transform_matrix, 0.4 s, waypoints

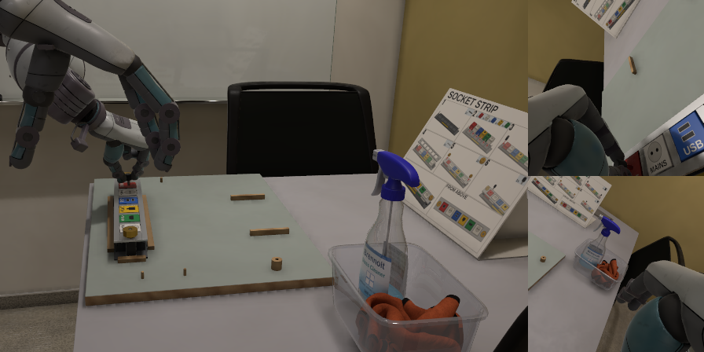R 613 -323 312, 0 0 -100, 100 0 0, 119, tips 21 -14 152, 30 130 154, 6 130 155. L 663 305 86, 0 48 -88, -97 -22 -11, 2, tips 25 -39 153, 25 -67 155, 8 -56 78. Base. Camera 638 -946 487, 24 92 -31, 97 -24 5
right matrix: 0.000 1.000 -0.001 0.613 1.000 0.000 0.000 -0.323 0.000 -0.001 -1.000 0.312; gripper: 0.119; thumb: 0.021 -0.014 0.152; index: 0.030 0.130 0.154; middle: 0.006 0.130 0.155
left matrix: 0.243 -0.970 -0.004 0.663 -0.850 -0.215 0.480 0.305 -0.467 -0.113 -0.877 0.086; gripper: 0.002; thumb: 0.025 -0.039 0.153; index: 0.025 -0.067 0.155; middle: 0.008 -0.056 0.078
base: 0.000 0.000 0.000

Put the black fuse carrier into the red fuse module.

right matrix: 0.000 1.000 -0.001 0.613 1.000 0.000 0.000 -0.324 0.000 -0.001 -1.000 0.313
left matrix: 0.243 -0.970 -0.003 0.664 -0.850 -0.215 0.480 0.306 -0.467 -0.114 -0.877 0.079; gripper: 0.000; thumb: 0.027 -0.057 0.148; index: 0.027 -0.051 0.149; middle: 0.009 -0.055 0.079
base: 0.000 0.000 -0.001
